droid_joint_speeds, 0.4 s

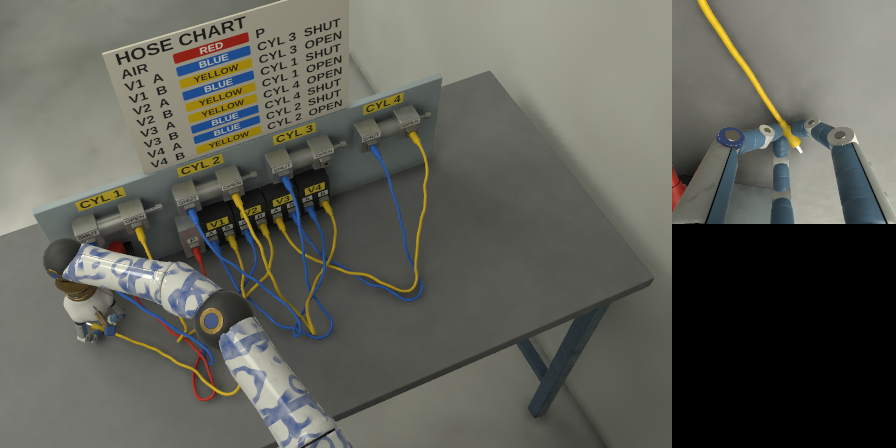R joints -154 -74 -119 47 -58 81 -28, 689 -65 12, 0 1 -100, 74 68 1, 6, tips 0 -10 144, 14 9 144, -7 -1 141. Torso joints 508. Base. Camera -108 249 1387, 32 -47 -82, -83 -56 -1

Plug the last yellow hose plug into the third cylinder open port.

[0.01, 0.04, 0.02, 0.01, 0.01, 0.03, 0.00, 0.95, 0.000, 0.000, 0.000, 0.004, -0.008, 0.001, -0.003, 0.010, 0.008, 0.000, 0.000, 0.000, 0.000]
